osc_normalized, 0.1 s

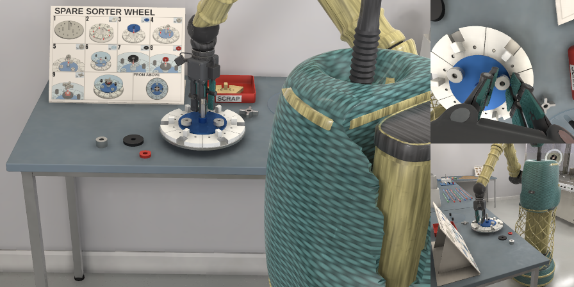R 774 -190 77, -1 0 -100, 27 -96 0, 27. Base. Camera -723 932 958, 69 -54 -47, -61 -79 2

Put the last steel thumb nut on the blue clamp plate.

[0.001, -0.004, 0.000, 0.005, -0.004, 0.000, 0.26, 0.000, 0.000, 0.000]
